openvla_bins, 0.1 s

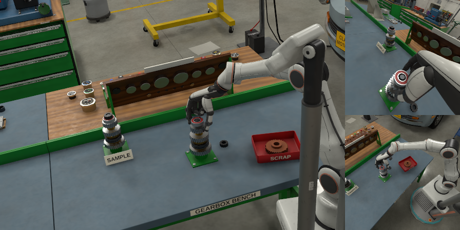R 112 37 1938, -9 94 33, -70 -30 65, 47, tips 22 19 177, 21 113 178, 9 62 104, -14 57 90, -30 56 83. Base. Camera 1249, -12 -84 -53

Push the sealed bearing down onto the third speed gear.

127 122 124 138 132 119 88 128 128 128 128 128 128 128 128 129 128 128 129 128 128 128 128 128 128
